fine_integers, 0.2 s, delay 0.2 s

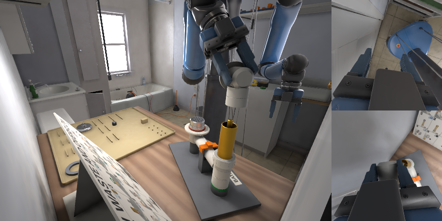R 573 -190 1205, 58 31 -75, 1 -93 -37, 46. L 308 155 970, 12 -3 -99, -64 -77 -5, 70. Base. Camera 925 -356 1268, -92 0 -39, 0 100 -1
57271,-18964,120549,-26399,1451,-8449,4627,30816,15467,97047,-29340,10673,-1838,7000,0,0,0

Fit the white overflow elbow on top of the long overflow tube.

60039,-15858,119486,-26699,1153,-7147,3654,30805,15464,97051,-29345,10676,-1840,7000,-8,0,1
